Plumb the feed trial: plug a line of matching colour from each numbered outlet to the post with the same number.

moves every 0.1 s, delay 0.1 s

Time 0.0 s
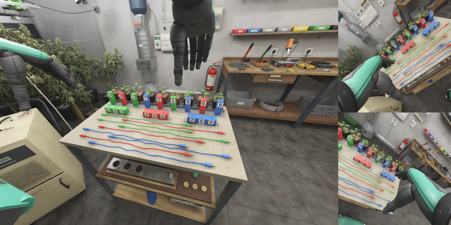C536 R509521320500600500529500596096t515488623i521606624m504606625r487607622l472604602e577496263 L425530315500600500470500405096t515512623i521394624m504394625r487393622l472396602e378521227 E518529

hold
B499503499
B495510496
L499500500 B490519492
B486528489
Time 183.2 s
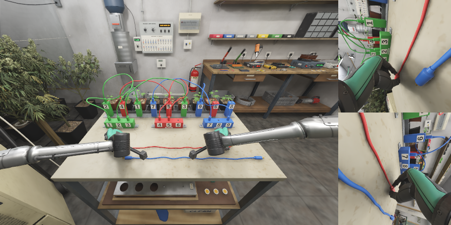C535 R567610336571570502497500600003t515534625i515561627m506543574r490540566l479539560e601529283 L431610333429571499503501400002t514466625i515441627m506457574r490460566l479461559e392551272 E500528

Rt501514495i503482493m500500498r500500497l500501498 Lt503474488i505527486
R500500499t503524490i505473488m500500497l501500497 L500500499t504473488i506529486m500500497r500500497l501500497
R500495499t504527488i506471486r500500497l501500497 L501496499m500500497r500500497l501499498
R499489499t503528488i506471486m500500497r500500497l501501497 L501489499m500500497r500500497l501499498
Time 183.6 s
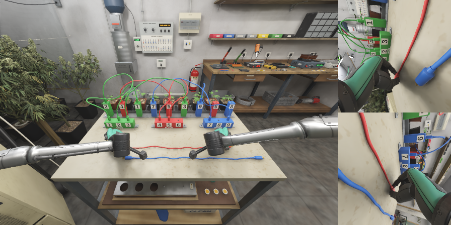C535 R567610336571570502497500600000t515536624i516558626m506544572r490540564l479539558e601529282 L431610333429571499503501400000t515464624i516441626m506457572r490460563l479461557e392551271 E500528

R498479500t503524490i505474488m500500497l501500497 L502479500t503477490i505526488m500500497r500500497l500500498
R498475499t501516494i503482493m500500497r500500497l500500498 L502475499t502485495i503518493m500500497r500500497l500500498
R498482499t501512496i502485495m500500497r500500497l500500498 L502482499t502489497i503515495m500500497l500500498
R499493499m500500497l500500498 Lt502488496m500500497r500499497l500499498
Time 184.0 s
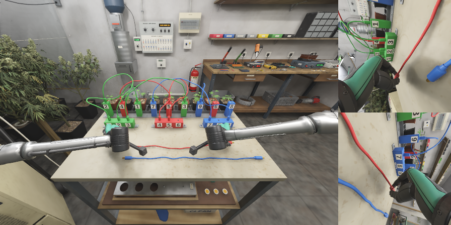C535 R567602335571570502497500600001t515535624i516558626m506544568r491540561l479539554e602526281 L432603333430571498503501400000t515464624i516441626m506456568r490460559l479460554e392549271 E500528

Rt502513496m500500497r499501497l500501498 L500499501m500500497l500499498
R500500501m500500497 Lm500500497
Li501514495m500499498r499499499l500499499
Ri502486495m500501498r500501499l500501499
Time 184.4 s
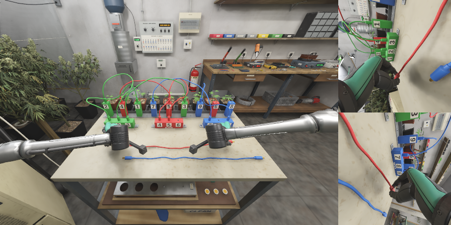C535 R567601335571570502497500600001t515535624i516558626m506544565r490541557l479540552e602525280 L432602333430571498503500400001t515465624i517442626m506456564r491459557l479459551e392549271 E500528

R501495500502501503500 L505495500502498498500
R503487502504504507500 L514488501505495494500r500499499
R506480504507507512500m500500499r500501499l500501499 L523480502508491490500
R507475505508508514500 L529474502510489487500
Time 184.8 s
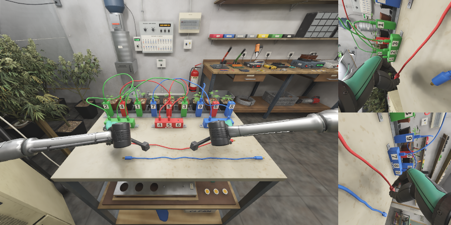C535 R567598336566575502501497600002t515535624i516558626m506545564r490542557l478541551e604525279 L435599334434575498508505400002t515465624i516442626m506455563r490458556l478458551e393549272 E500528

R508473507509509516500 L533472504512487485500e516497516
R508471511510510518500 L536473506514486484500e521497519
R509473516511511519500 L537477509515485483500
R509476522511511520500 L535484510515485482500
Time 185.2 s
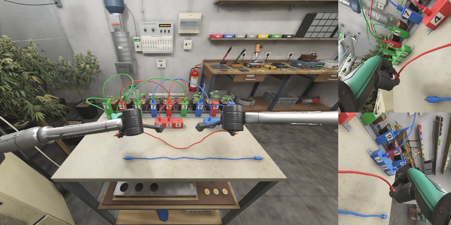C535 R570588340547588505516486598002t515535624i516558626m506545563r490542556l478542551e612524271 L450589336451587502528518406002t515465624i516442626m506455563r490457556l478458551e399548279 E500528

R509478527511511520500 L534489512514486482500t502485495i503515494e523499516
R509480531511512519500 L533492514514486482500t502487496i502514495m500500499r500499500e523493516
R509481533511512519500 L534492515515485482500e526492516
R508482533511511520500 L534494515515485482500t502485495i502515494e526496514
